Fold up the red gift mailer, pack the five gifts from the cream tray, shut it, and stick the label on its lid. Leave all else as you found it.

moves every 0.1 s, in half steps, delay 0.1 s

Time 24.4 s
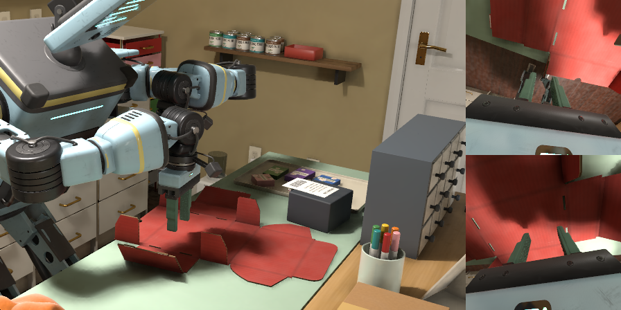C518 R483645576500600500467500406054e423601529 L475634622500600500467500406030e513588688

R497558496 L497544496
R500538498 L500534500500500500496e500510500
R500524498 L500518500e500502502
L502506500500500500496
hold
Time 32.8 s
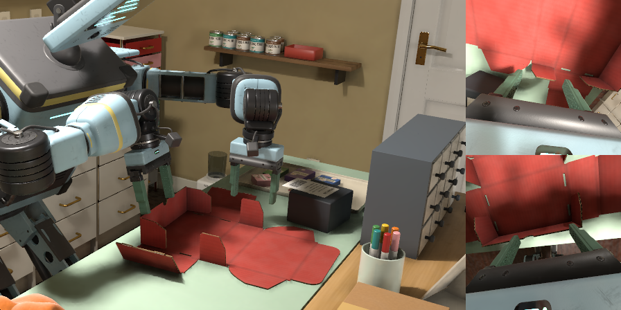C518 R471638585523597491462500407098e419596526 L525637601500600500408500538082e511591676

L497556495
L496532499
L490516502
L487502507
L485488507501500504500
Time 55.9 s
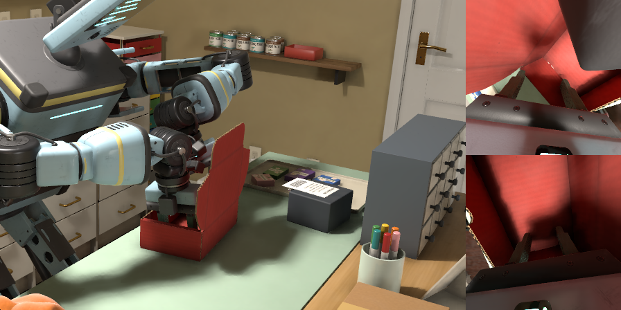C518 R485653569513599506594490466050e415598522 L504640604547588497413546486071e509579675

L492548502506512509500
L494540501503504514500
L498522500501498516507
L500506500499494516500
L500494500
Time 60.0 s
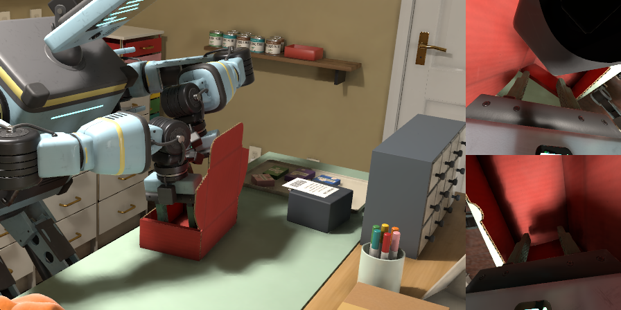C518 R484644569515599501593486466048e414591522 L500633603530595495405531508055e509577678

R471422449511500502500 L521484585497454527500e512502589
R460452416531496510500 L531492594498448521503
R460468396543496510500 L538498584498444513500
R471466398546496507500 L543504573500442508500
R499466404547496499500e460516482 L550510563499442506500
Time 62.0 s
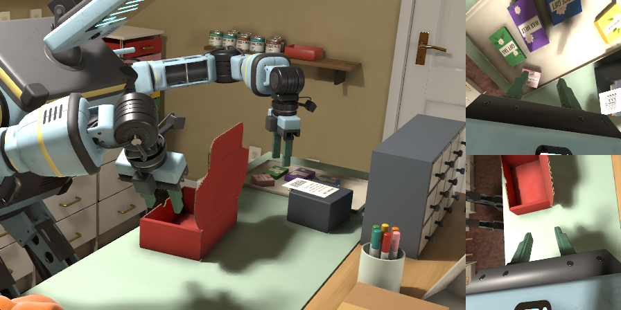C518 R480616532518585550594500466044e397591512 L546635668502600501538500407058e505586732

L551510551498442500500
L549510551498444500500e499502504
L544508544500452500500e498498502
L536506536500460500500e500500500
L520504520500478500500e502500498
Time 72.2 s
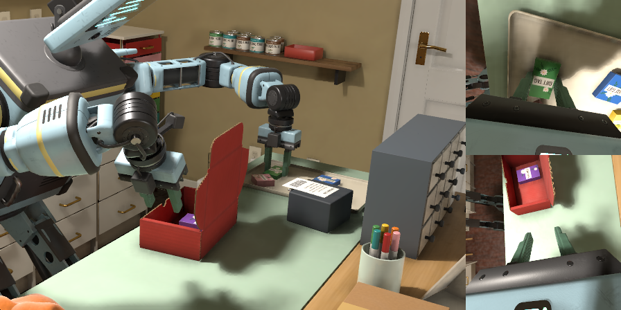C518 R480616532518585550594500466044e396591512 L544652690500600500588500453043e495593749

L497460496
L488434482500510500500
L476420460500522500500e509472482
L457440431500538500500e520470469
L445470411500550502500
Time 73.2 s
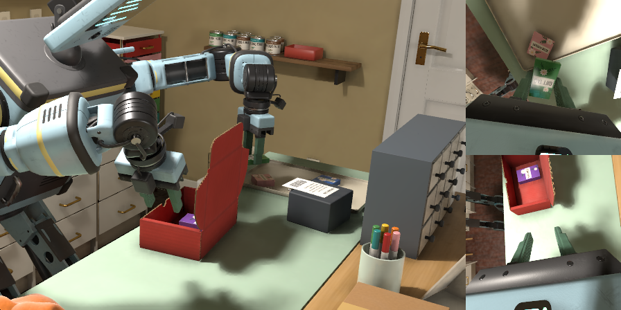C518 R480616532518585550594500466044e396591512 L524633658500600501543500409043e504584734

L436488399500558502500e529484410
L436488397500556500500e524480405
L438490396498554500500e517480401
L444494393498546500500
L451496390500534500500
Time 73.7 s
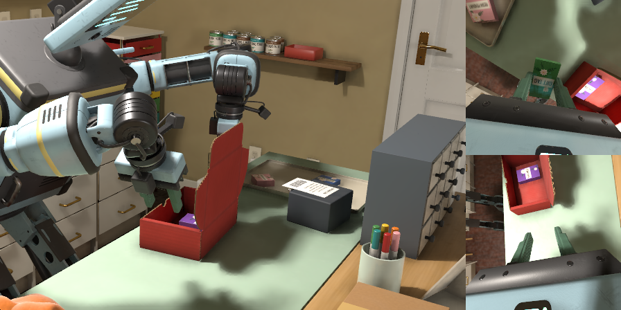C518 R480616532518585550594500466044e396591512 L507631630500600500491500400043e511579709

L458498384500522500500
L464502383498516500500e488498382
L466504382498512500500e479498388
L468504382498510500500e469496386
L468506382500510500500
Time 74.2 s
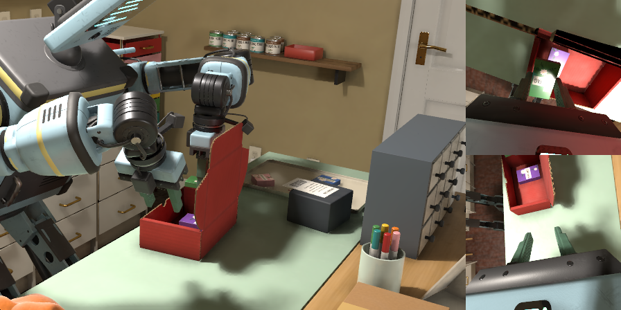C518 R480616532518585550594500466044e396591512 L496630598499600501473500404043e509578677

L471504388498510498500
L475504407498508498500
L482502432498506498500
L493500465
L500500490
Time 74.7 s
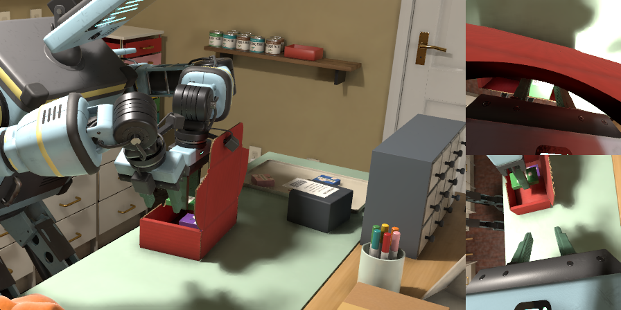C518 R480616532518585550594500466044e396591512 L489631574500600500465500406043e498580651

R500500502
hold
hold
hold
L500540500
L500578500e505532497
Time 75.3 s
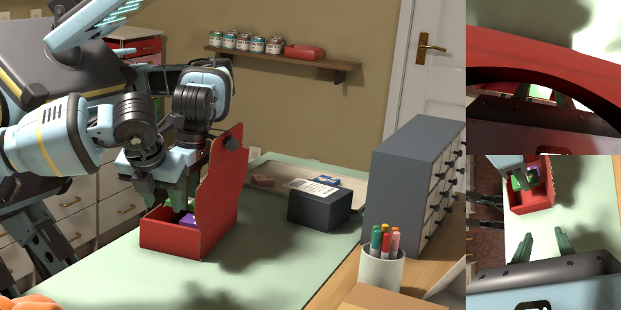C518 R480616532518585550594500466044e396591512 L489631573500600500465500406043e497580650

L500586502
L500572502
L500554500
L500534500500500500514
L500516500500500500512
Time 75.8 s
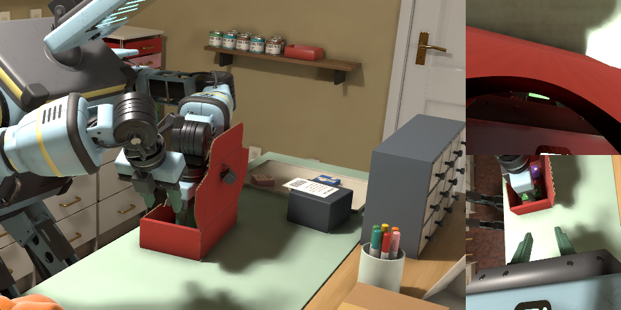C518 R480616532518585550594500466044e396591512 L490650574500600500465500406043e499589649

hold
hold
L500492500
L498450500
L497406505
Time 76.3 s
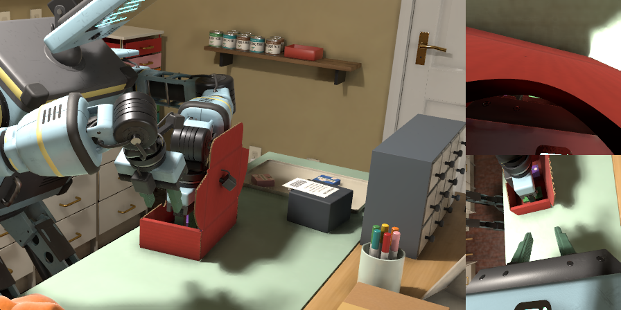C518 R480616532518585550594500466044e396591512 L490652574500600500465500406055e499590649

Re498500500 L504398528e508442527
L513420554500500500523e523450554
L525456583e537468580
Re500496500 L532486606502502502500
L534498618502502502500
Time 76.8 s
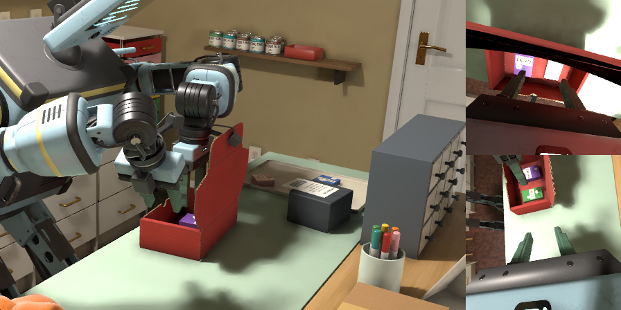C518 R480616532518585550594500466044e396592512 L491631582500600499465499406069e503578660

L534496618
L535502620500502502500
L540500614
L555504607502504500500
L569506598502506500500
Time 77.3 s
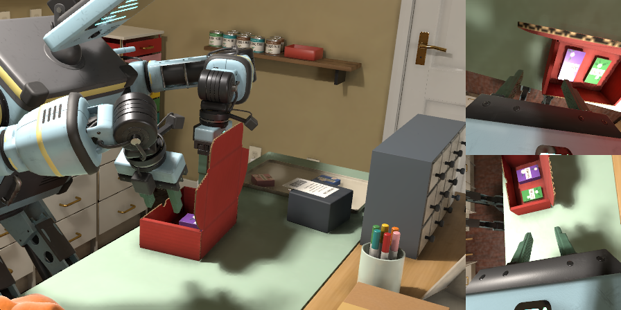C518 R480616532518585550594500466044e396591512 L501630616500600499464499407078e512579692

L583508585502508502500e495512587
L595510575502508500500
L600512569500508500500
L600510569500508500500
L598512570502508500500e492512540
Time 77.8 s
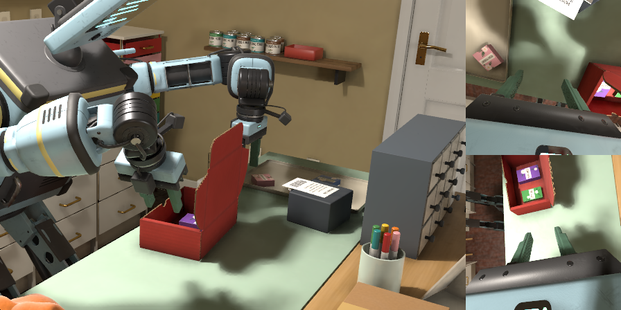C518 R480616532518585550594500466044e396591512 L524632638500600499457499410078e511583714

L598512568502508500500e493506528
L599512568500508498500e495508524
L600512569500508498500e497510517
L600510569500508498500e499508506
L599510567500508500500e503506493
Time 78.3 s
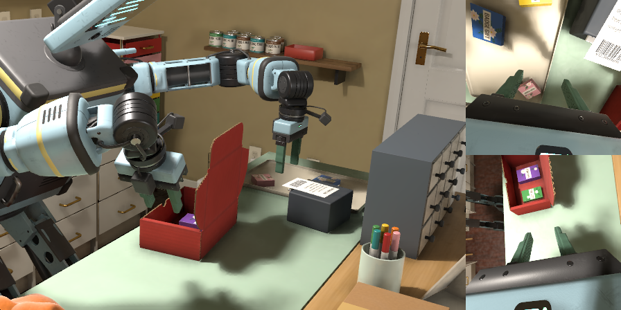C518 R480616532518585550594500466044e396591512 L548635655500600500451499413078e509586722

L595512566502508500500
L588510560502508498500
L568508545500506498500
L547504531500504498500
L526502515
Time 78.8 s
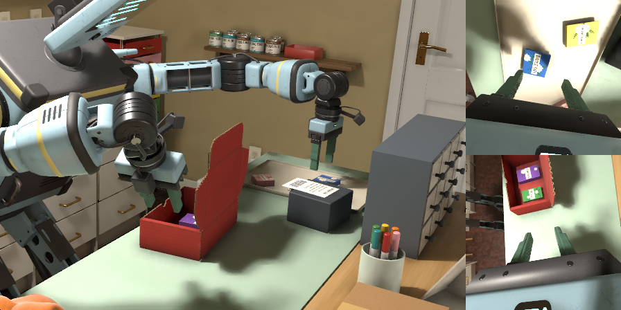C518 R480616532518585550594500466044e396591512 L574638674499600500445499417078e511588717

hold
hold
hold
L504536499500502500503
L505570497
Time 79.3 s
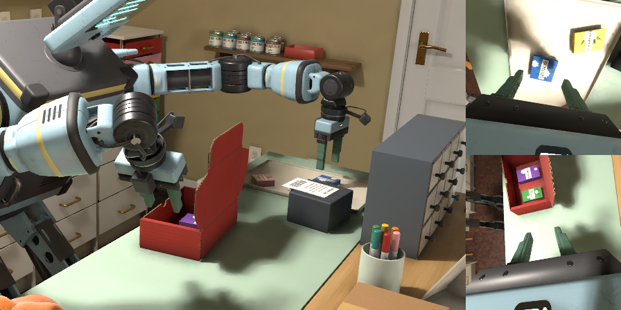C518 R480616532518585550594500466044e396591512 L577639676500600500444500417078e511589716

L504568497500502500500
L500542498500502498462e502510502
L498518500
hold
hold
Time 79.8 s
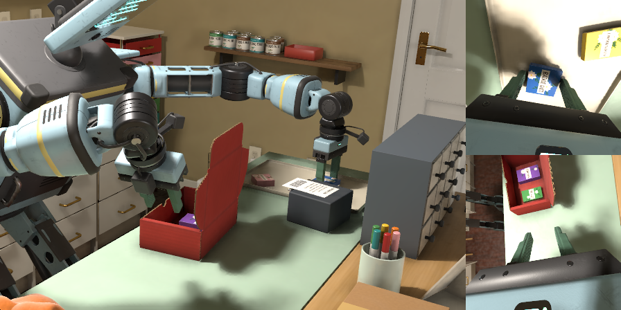C518 R480616532518585550594500466044e396591512 L577652676500600500442500418062e512594715

hold
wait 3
L500496500
L500480500
L498460498
L481434488500498502500
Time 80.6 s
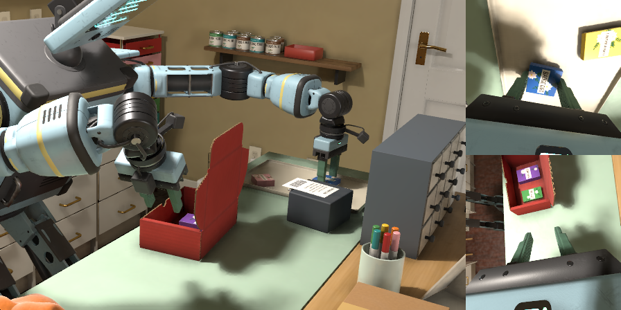C518 R480616532518585550594500466044e396591512 L578650676500600500442500418057e511593716

L460420473500496502500
L431440453500494500500
L408472437500492500500e491484528
L397490433500490502500e494490520
L394492430500490502500e494492509
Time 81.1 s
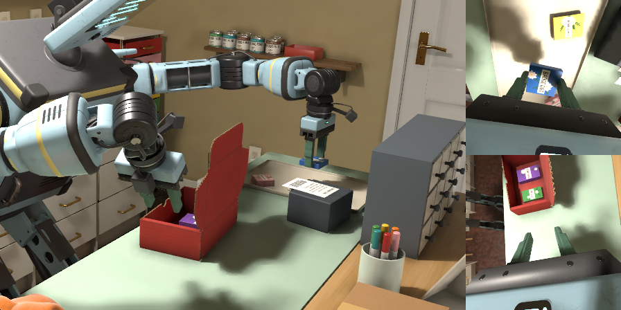C518 R480616532518585550594500466044e396591512 L564635667501600500446500416057e510587721

L394492430500490502500e500494498
L393490428500490502500e503490485
L394492430500492502500e505490476
L394492430498492502500e507486466
L394492430498490502500e508486460
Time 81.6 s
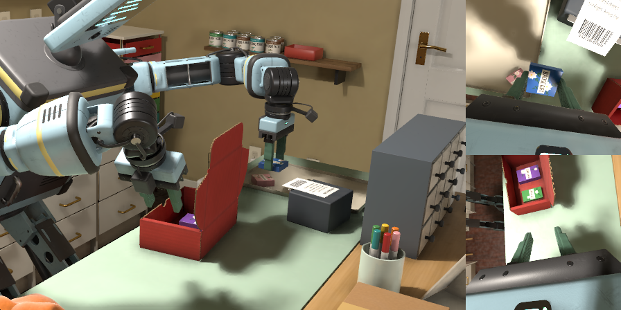C518 R480616532518585550594500466044e396591512 L536633648501600501454501411057e510584719

L395490427498490502500e508482449
L397494425500492502500
L406492419500492500500
L426496405500492500500
L445502391e497486386
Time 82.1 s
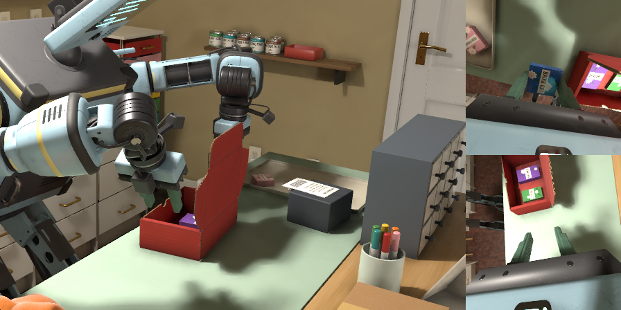C518 R480616532518585550594500466044e396591512 L508630628500600500462500408057e512580704

L460504384498496502500
L470504384498496500500
L478506404
L486504429
L492502463
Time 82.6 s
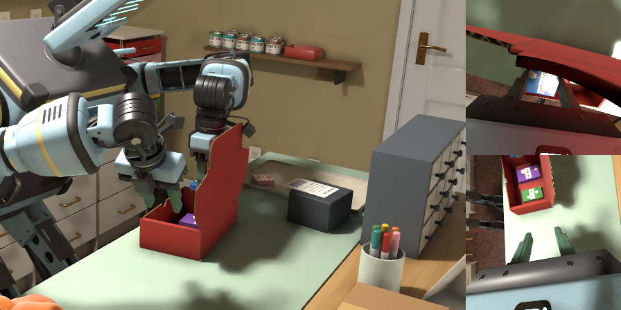C518 R480616532518585550594500466044e396591512 L498631599500600501465501406057e509579674

hold
L502500500
L502500500500498500500
hold
L500500500500500500500
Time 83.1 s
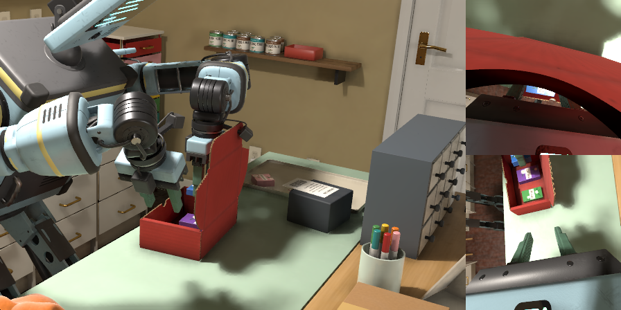C518 R480616532518585550594500466044e396591512 L497631594500600500466500406057e507579670

L500506502
L500534500e502510502
L500562498
L500568498
L500556498
